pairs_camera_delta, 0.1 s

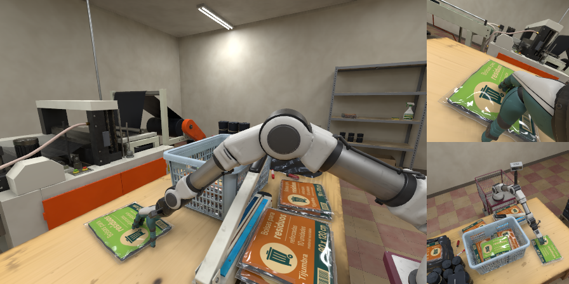R -255 339 701, -24 96 15, -77 -28 58, 96, tips 15 -12 123, 21 106 124, 4 106 126, -12 107 122. Camera 514, -1 -97 -23

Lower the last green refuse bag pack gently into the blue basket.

position x=+1 y=+2 z=+1 rotation rx=+0.1 ry=+0.0 rz=+0.1 thumb thumb_x=-1 thumb_y=+0 thumb_z=+0 index index_x=+0 index_y=+0 index_z=+0 middle middle_x=+0 middle_y=+0 middle_z=+0
